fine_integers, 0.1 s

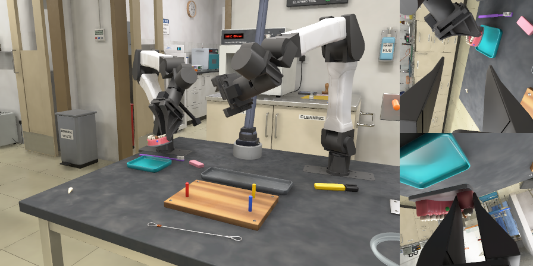R 211 -209 95, 68 -4 -73, 22 96 15, 17. L 245 -11 231, -28 -86 -42, 4 43 -90, 52. Camera 1102 282 348, -90 -38 -23, -39 92 0
21051,-20892,9481,3439,23626,763,1723,24527,-1130,23066,-2700,-24658,15545,5227

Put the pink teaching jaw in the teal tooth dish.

21448,-22633,8525,4492,23448,-769,722,24456,-1118,23088,-2707,-24595,15564,5227
